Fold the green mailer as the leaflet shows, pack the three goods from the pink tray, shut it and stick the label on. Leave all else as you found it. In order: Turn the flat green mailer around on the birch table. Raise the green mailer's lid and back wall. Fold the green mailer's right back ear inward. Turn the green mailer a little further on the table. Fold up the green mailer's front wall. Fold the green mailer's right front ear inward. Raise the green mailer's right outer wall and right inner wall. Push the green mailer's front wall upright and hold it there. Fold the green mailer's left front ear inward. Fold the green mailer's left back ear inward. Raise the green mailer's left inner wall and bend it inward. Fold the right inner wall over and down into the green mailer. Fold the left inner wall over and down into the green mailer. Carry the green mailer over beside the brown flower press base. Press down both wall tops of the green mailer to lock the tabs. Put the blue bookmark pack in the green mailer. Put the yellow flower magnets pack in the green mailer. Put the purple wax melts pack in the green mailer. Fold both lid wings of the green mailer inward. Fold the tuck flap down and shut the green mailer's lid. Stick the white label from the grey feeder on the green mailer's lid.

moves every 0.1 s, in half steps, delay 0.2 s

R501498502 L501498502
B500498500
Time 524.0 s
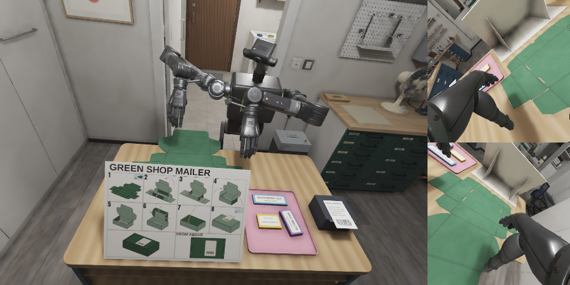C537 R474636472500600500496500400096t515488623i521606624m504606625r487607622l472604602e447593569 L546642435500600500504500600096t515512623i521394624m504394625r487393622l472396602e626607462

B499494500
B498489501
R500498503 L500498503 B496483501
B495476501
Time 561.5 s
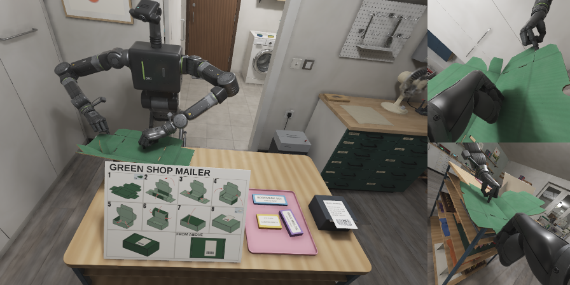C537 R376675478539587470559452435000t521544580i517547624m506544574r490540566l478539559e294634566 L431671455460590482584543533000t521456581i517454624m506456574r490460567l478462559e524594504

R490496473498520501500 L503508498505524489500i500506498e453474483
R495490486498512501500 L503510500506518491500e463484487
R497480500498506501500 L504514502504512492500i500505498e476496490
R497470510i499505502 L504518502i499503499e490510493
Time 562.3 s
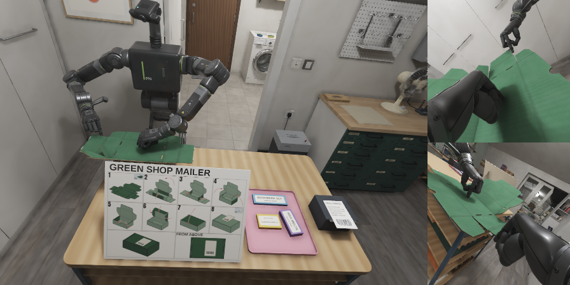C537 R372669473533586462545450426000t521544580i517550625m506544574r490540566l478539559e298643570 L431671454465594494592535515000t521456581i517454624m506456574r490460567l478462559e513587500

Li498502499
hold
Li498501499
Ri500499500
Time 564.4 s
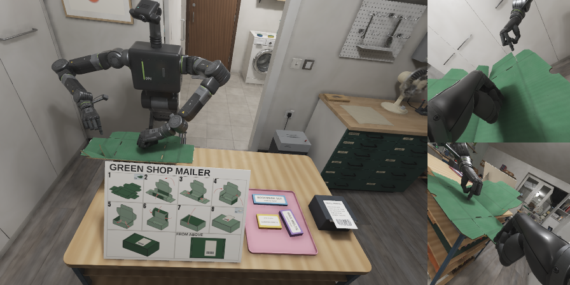C537 R372668473534586462545450426000t521544580i517547624m506544574r490540566l478539559e291625563 L431671454465594494592535515000t521456581i517453624m506456574r490460567l478462559e513587500

Re496476488
Re496478491
Re499480488 Li497500500
R508500501497502500500 Li497499500
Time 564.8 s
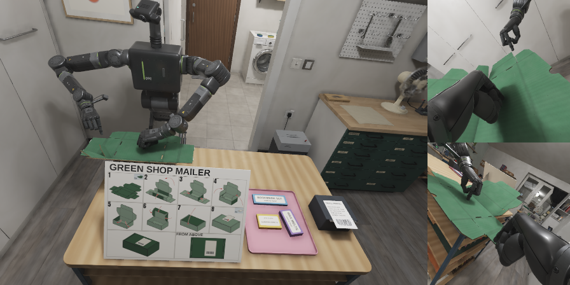C537 R372668473534586462545450426000t521544580i517547624m506544574r490540566l478539559e290620561 L431671454465594494592535515000t521456581i517454624m506456574r490460567l478462559e514587500

R523496508492506499500
R547494517486510495500e511550505
R568488525477514492500 Li497498500
R581488533470518490500
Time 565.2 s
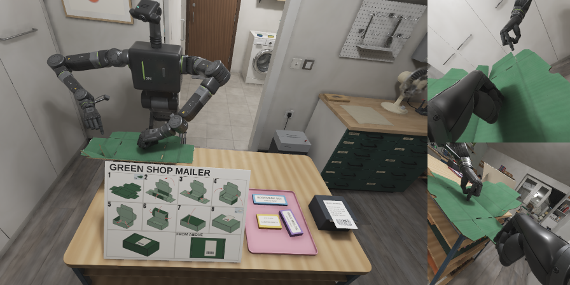C537 R375668474533584458543447427000t521544580i517547624m506544574r490540566l478539559e291623561 L432671454465594494592535515000t521456581i517454624m506456574r490460567l478462559e514587500

R582490537469520488500
R581492540469520488500
R579498544467520489500e598640562 Li497497501
R579506547467520489500e613626581
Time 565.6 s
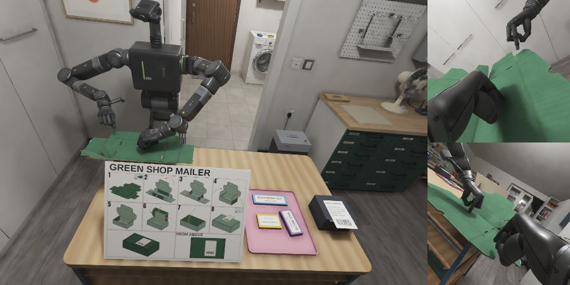C537 R391665481533571438529430435000t521544580i517547624m506544574r490540566l478539559e302650567 L432671454465594494592535515000t521456581i517454624m506456574r490460567l478462559e514587500

R577512548469520488500e624604592
R572526544470520490500e615576580
R563540536470520490500e593550549
R550552518471516491500 Li497499500
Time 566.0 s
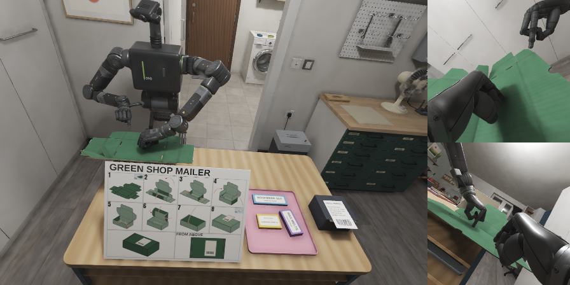C537 R407666491528553420513415449000t521544580i517547624m506544574r490540566l478539559e326672584 L432671454465594494592535515000t521456581i517452625m506456574r490460567l478462559e514587500

R535560494472514493500
R522552472478510494500
R511528457486506495500
R502498459
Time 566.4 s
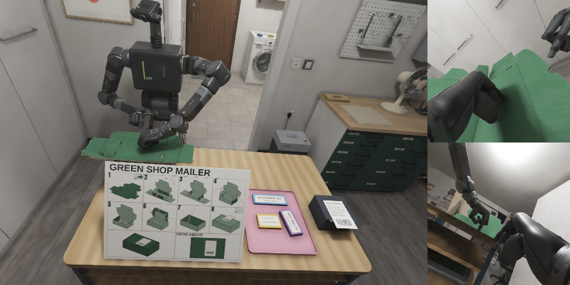C537 R416676493520534408502406466000t521544580i517547624m506544574r490540566l478539559e338679583 L432671454465594494592535515000t521456581i517452625m506456574r490460567l478462559e514587500

R498472474
R497456485503500500500
R497448485506498501500i500503501
R496446478511492502500
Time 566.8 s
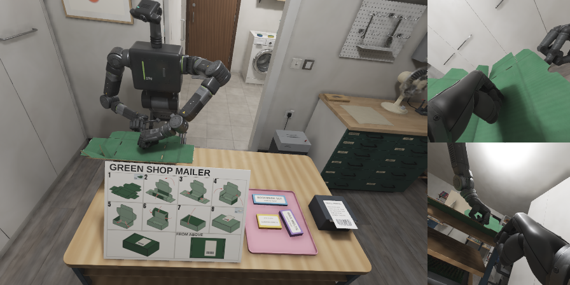C537 R417675487519530407500405469000t521544580i518545624m506544574r490540566l478539559e340680580 L432671454465593494592535515000t521456581i517452625m506456574r490460567l478462559e514587500

R495446469518486501500 Li497500500
R493454460524482502500i499504501e483496470
R494460455527478503500e473494446
R494466448528476504500t500501500i498508503e460486418
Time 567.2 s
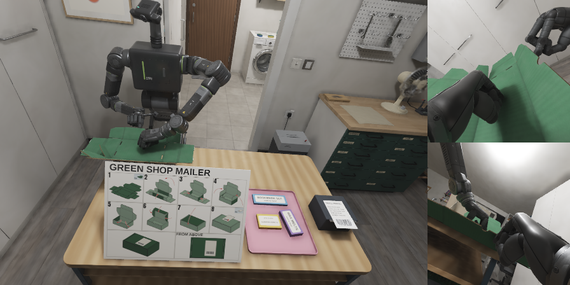C537 R417665483525539411504408460000t521544580i518544623m506544574r490540566l478539559e339680579 L432671454465594494592535515000t521456581i517452625m506456574r490460567l478462559e514587500

R496476441526474506500t500501500i498509503
R497486438526476506500i498510503
R497496438525478507500i498511503 Li497499500
R493504450519484506500i498508503
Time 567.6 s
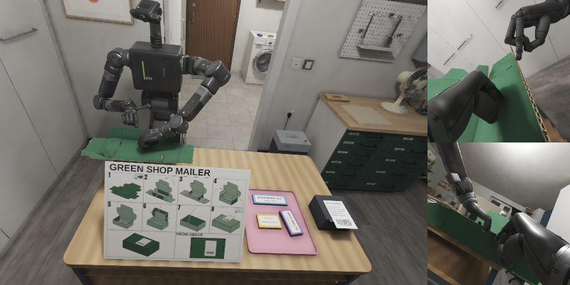C537 R417659473537556426515418446000t521543580i518543623m506544574r490540566l478539559e329675559 L432671454465594494592535515000t521456581i517452624m506456574r490460567l478462559e514587500

R490506473511490502500
R480508503502494499500i498508503
R459508532492494496500i498508502
R439516549486494495500i499506502 Li497499500
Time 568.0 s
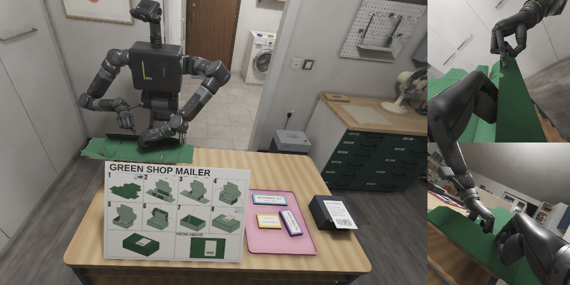C537 R417659467544564437523424439000t521544580i517546624m506544574r490540566l478539559e322668550 L432671454465594494592535515000t521456581i517452625m506456574r490460567l478462559e514587500

R425526547486494495500i499504501
R416534537489494495500
R409542522493496498500i499503501
R411542508496498498500 Li497498500
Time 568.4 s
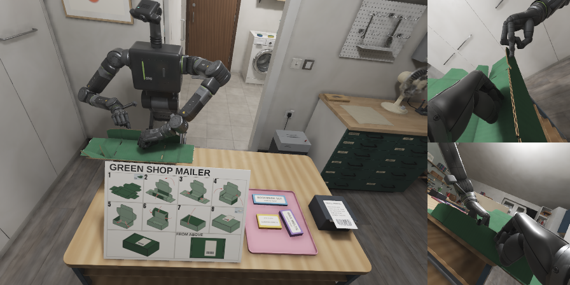C537 R404661476549556433523418448000t521544580i517552626m506544574r490540566l478539559e315665573 L432671454465594494592535515000t521456581i517452624m506456574r490460567l478462559e514587500

R422540498497498500500i499500500
R439528488497498500500i500498499
R460510475i501496499 Li497497501
R480492463503498500500i500499500
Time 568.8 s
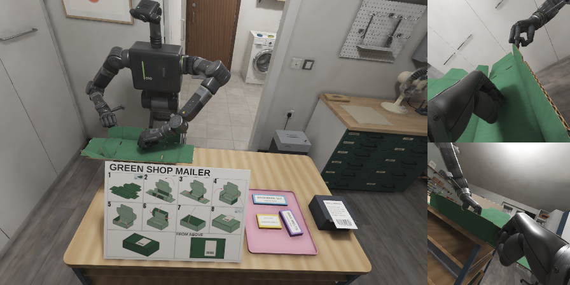C537 R388669478551553433523416451000t521544580i516553626m506544574r490540566l478539559e318666588 L432671454465594494592535515000t521456581i517453624m506456574r490460567l478462559e514587500

R499480454510496503500
R509476451517494503500i500498499 Li497498500
R517472455524492505500
R520474463528490507500i500499500
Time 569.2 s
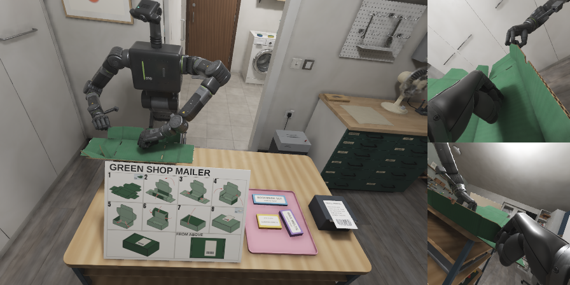C537 R385667471553556436525418449000t521544580i517549625m506544574r490540566l478539559e309659575 L432671454465594494592535515000t521456581i517451625m506456574r490460567l478462559e514587500

R518478474528492507500i500501500 Li497497500
R517482483525492507500 Li496495501
R521482487522492506500i500503501
R522482489522492506500i499504502 Li498499500
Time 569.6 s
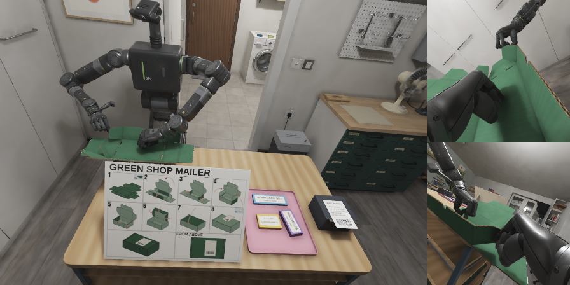C537 R388663465554568450531429437000t521544580i518545623m506544574r490540566l478539559e297637554 L432671454465594494592535515000t521456581i517452624m506456574r490460567l478462559e514587500

R526482491524492505500e498438442 Li498500500
R530482493526492506500e505442442
R542484497529490506500e512442435
R550484501530488508500e519444431 Li497496502
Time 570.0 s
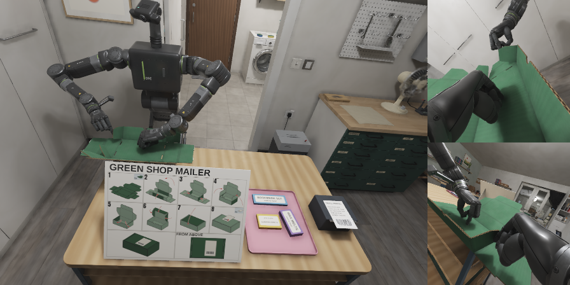C537 R393660464553577465538442428000t521544580i517547624m506544574r490540566l478539559e296624542 L432671454465594494592535515000t521456581i517452624m506456574r490460567l478462559e514587500

R554490506528488507500 Li498500500
R545490507522492506500 Li497497501
R521480502514496502500i499502501 Li497498501
R499468498 Li498501500
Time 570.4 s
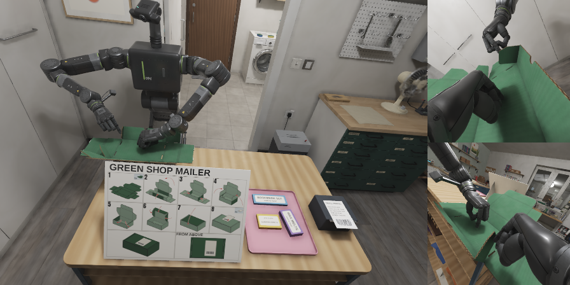C537 R402658466551585485546459421000t521544580i517547624m506544574r490540566l478539559e300615529 L432671454465594494592535515000t521456581i517452624m506456574r490460567l478462559e514587500

R486464495
R486468495i500501500
R492482496
Ri500499500
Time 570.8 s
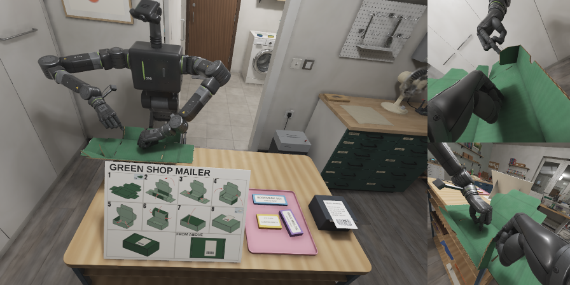C537 R402651466550586489547462420000t521544580i517549625m506544574r490540566l478539559e299610530 L432671454465594494592535515000t521456581i517452624m506456574r490460567l478462559e514587500

Ri500497499
Ri500498499
Ri500499500 Li498500500
hold
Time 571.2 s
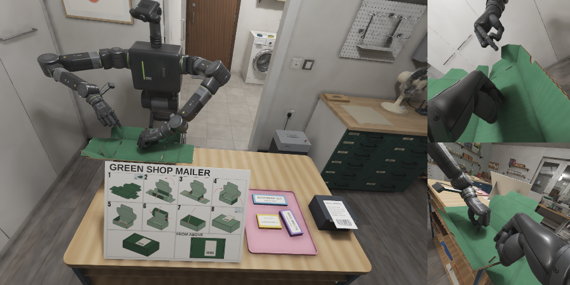C537 R401650465550586489547462420000t521544580i517547624m506544574r490540566l478539559e299609530 L432671454465594494592535515000t521456581i517453624m506456574r490460567l478462559e514587500

R495498496 Li498499500
R481494491504502495500
R463492487506506491500
R448494483507508485500 Li498498500
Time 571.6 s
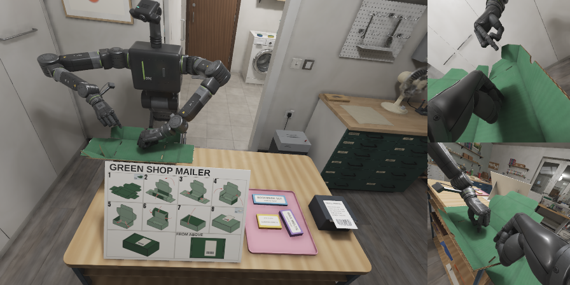C537 R401650465551586489547462420000t521544580i517548624m506544574r490540566l478539559e298608531 L432671454465594494592535515000t521456581i517453624m506456574r490460567l478462559e514587500

R439496480508508484500
R434500477509508481500 Li498499500
R432508478509510481500
R429518480510510480500e486542542
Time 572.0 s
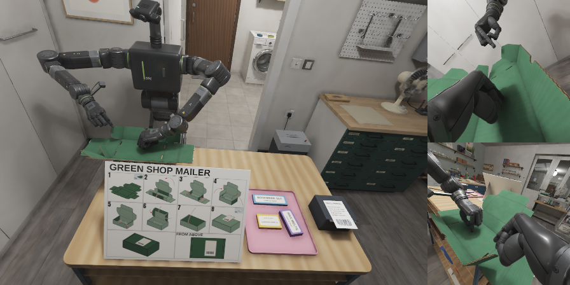C537 R390648462559581491539462416000t521544580i517548624m506544574r490540566l478539559e295606538 L432671454465594494592535515000t521456581i517453624m506456574r490460567l478462559e514587500

R424524481512510479500
R413532479512512476500
R409540477513514473500
R415554478513514473500 Li498498501
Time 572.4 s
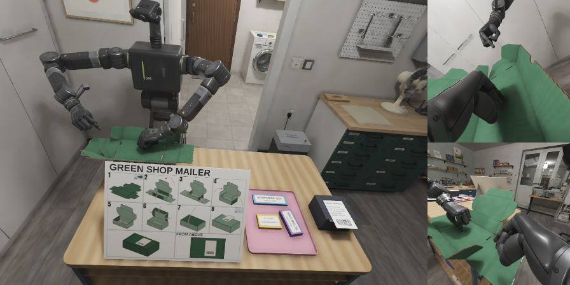C537 R375652458569572492527464411000t521544580i517548624m506544574r490540566l478539559e292614547 L432671454465594494592535515000t521456581i517453624m506456574r490460567l478462559e514587500

R430568479513514473500e508558514
R449584481513514473500e518578507 Li497496501
R475592486511512475500e526590506
R506588491509510481500e532590504
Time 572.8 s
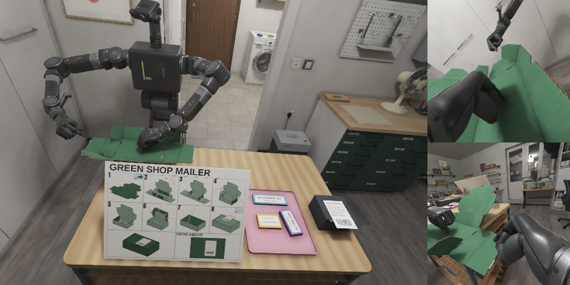C537 R358664453581558490511469406000t521544580i517548624m506544574r490540566l478539559e294626550 L432671454465594494592535515000t521456581i517453624m506456574r490460567l478462559e514587500

R531570495506506488500e533576501 Li498498500
R546538496505504496500e523548498 Li498497501
R546498496502500503500e506512495
R535454497504498509500e489472491 Li497496501
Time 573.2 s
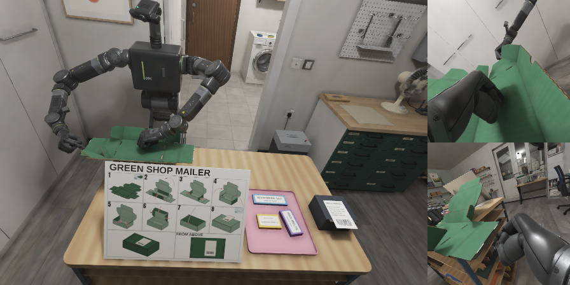C537 R360679452587548488502474404000t521544580i517548624m506544574r490540566l478539559e300641551 L432671454465594494592535515000t521456581i517452624m506456574r490460567l478462559e514587500

R523424498505498514500e477444489 Li498498500
R526410498506498515500e474426484
R539410499506496515500i500501500 L500524503500500497500i498497501
R553414498505496514500 L501524502
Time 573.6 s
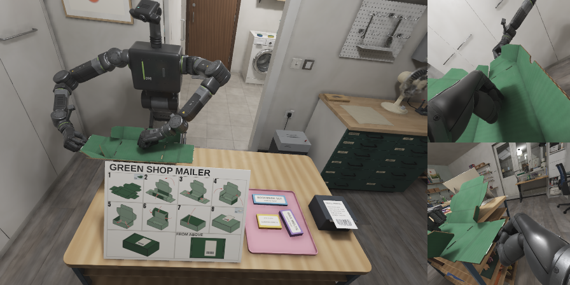C537 R367670451583554490504477403000t521544580i517547624m506544574r490540566l478539559e296632549 L432671454465594494592535515000t521456581i517453624m506456574r490460567l478462559e514587500

R568426498506496515500i500501500
R578444498506494518500i499503501
R582462497505494524500i499504501
R584480496504492529500
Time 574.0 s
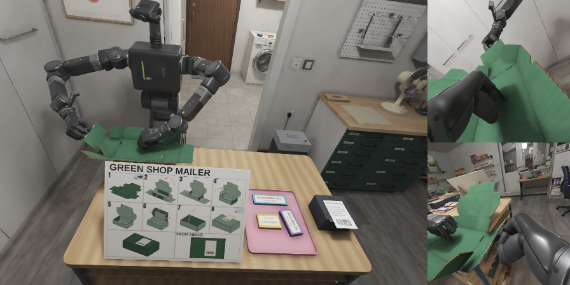C537 R378654452577564495510481402000t521544580i517547624m506544574r490540566l478539559e295619540 L432671454465594494592535515000t521456581i517452624m506456574r490460567l478462559e514587500

R581492495502494533500
R576502499500498537500i499504501
R570508498496502538500i500497500
R566514499493504538500
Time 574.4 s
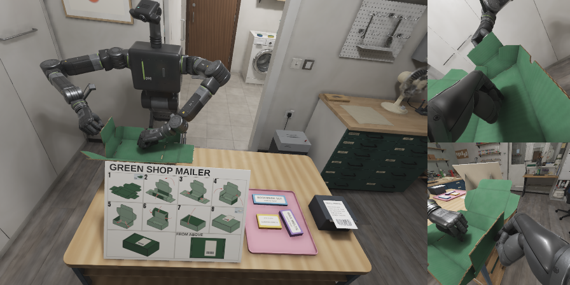C537 R394651452562579500518486403000t521544580i517550625m506544574r490540566l478539559e302617526 L432671454465593494592535515000t521456581i517452624m506456574r490460567l478462559e514587500

R559520499493506538500i501496499
R550522501495506534500i500499500
R534518502496504525500i500499499e541496458
R514504502499502516500
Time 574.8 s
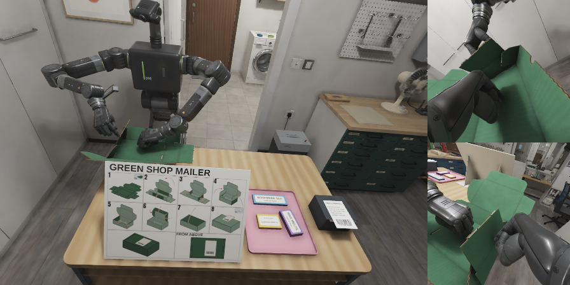C537 R405653452539592494518485403000t521544580i517547624m506544574r490540566l478539559e313617514 L432671454465593494592535515000t521456581i517452624m506456574r490460567l478462559e514587500

R488484501500500507500i500498499
R464460502 Li498497501
R440444499
R426438500i500497499
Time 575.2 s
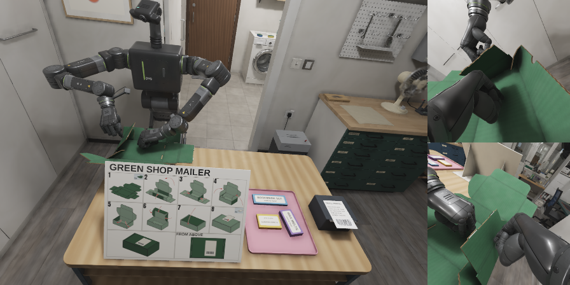C537 R406652452530595491518486403000t521544580i518546623m506544574r490540566l478539559e313614513 L432671454465593494592536515000t521456581i517452625m506456574r490460567l478462559e514587500

R429434505501498502500i501496499
R449430512505494506500i500497499
R485438521509488513500i500501501
R528458532513482521500i499503501e520460473
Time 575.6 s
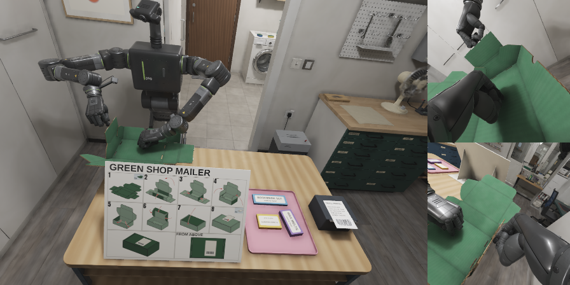C537 R392639453529595492519486403000t521544580i518543623m506544574r490540566l478539559e305607520 L432671454465593494592536515000t521456581i517452625m506456574r490460567l478462559e514587500

R550480535513480521500i500502501
R550492528510482517500i499503501
R532500516507488512500
R515502507
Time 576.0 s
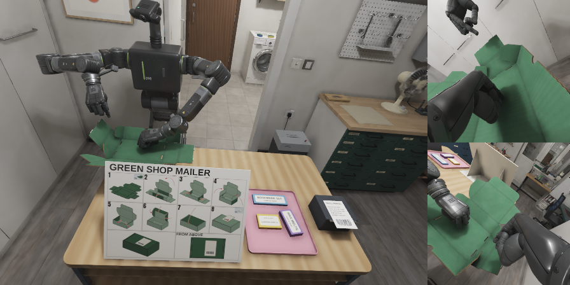C537 R397631460517599502532497405000t521544580i518546624m506544574r490540566l478539559e311601514 L432671454465593494592536515000t521456581i517452625m506456574r490460567l478462559e514587500

hold
R499500498 Li498498500
hold
hold
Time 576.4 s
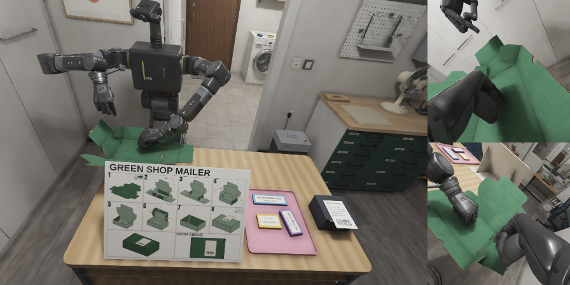C537 R400631462513599505536500407000t521544580i517547624m506544574r490540566l478539559e313600512 L432671454465593494592536515000t521456581i517452625m506456574r490460567l478462559e514587500

hold
Rt500501506i499508503m500500503 Li498497501
Rt498494526i498524505m499501518r500499511l500499504
Rt496471542i500540504m498520540r498510538l501500524
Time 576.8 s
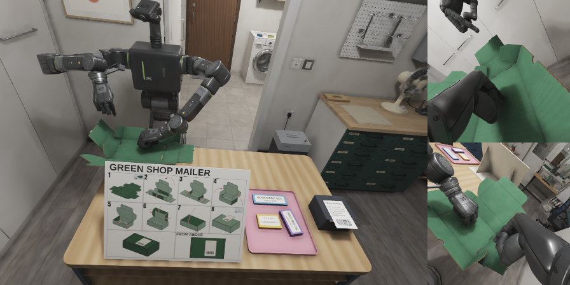C537 R399631462513599505536500407000t521544581i517548625m506544575r490540566l478539559e313600512 L432671454465593494592536515000t521456581i517453624m506456574r490460567l478462559e514587500

Rt495447536i503544500m498554546r497538553l498522546 Li498497501
Ri504536496m499554532r496564542l493556541
Rt498469502i502521496m500538511r499557519l493564519
Rt499488497i503510497m500519500r501529502l497543499
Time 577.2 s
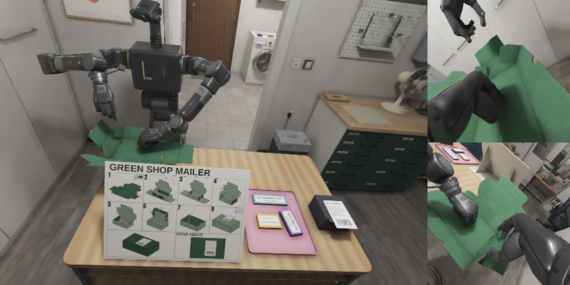C537 R400631462513599505536500407076t516500626i519596627m504586625r487572620l475558605e313600512 L432671454465593494592536515000t521456581i517452625m506456574r490460567l478462559e514587500

Rm500510499r501512498l500518493
Rl501506497
hold
Rl501500500
